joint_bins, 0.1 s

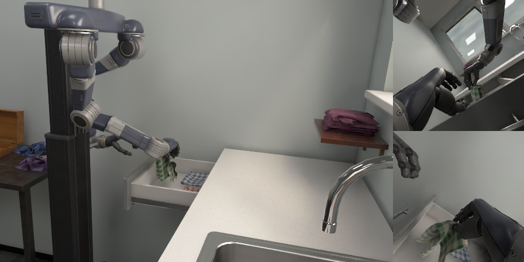R joints 71 -31 -69 73 -134 74 68, 269 186 920, 0 58 -81, 0 81 58, 0, tips 17 38 124, 22 53 126, 4 51 125, -12 47 121, -28 49 109. L joints 1 -53 0 55 -3 97 0, 90 185 932, 88 -3 -47, -47 2 -88, 41, tips 15 -19 124, 21 -75 125, 4 -75 125, -13 -76 122, -27 -77 109. Torso joints 772. Base. Camera 749 -1254 1442, -23 94 -25, 97 25 5

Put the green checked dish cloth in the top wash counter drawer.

131 129 125 123 127 125 126 0 128 128 128 128 128 128 128 128 128 128 128 128 128 128 128 128 128 128 128 128 128 128 110 128 128 128 128 128 128 128 128 128 128 128 128 128 128 128 128 128 128 128
